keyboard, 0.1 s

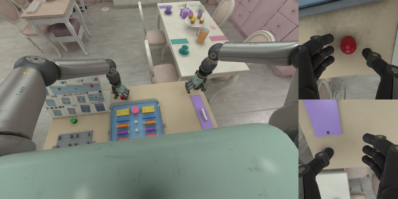R 316 660 435, -1 100 0, -99 -1 -12, 53, tips 0 -36 145, 23 34 147, 0 34 147, -23 34 147. L -215 741 425, 0 100 0, -99 0 13, 52, tips 0 35 145, 23 -34 147, 0 -34 147, -23 -34 147. Base. Camera 779, 0 89 47, 100 0 0

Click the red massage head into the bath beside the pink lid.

R> x1 L> f6 x3 thumb 0 -1 0 index 0 1 0 middle 0 1 -1 ring 0 1 0
